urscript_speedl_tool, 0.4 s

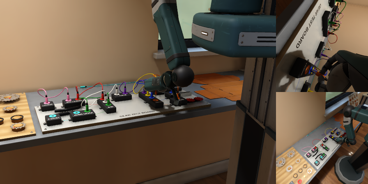R 83 352 1118, 18 51 84, -97 -3 23, 0, tips 17 37 106, 19 54 108, 7 45 62. Base. Camera 426, 1 31 95, 100 -2 0

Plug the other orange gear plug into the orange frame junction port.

speedl(in_tool([0.000, 0.000, 0.000, 0.00, 0.00, 0.00]), a=5)
rq_move(255)
set_thumb([0.000, 0.000, 0.000])
set_index([0.000, 0.000, 0.000])
set_middle([0.000, 0.000, 0.000])
set_base([0.000, 0.000, 0.000])
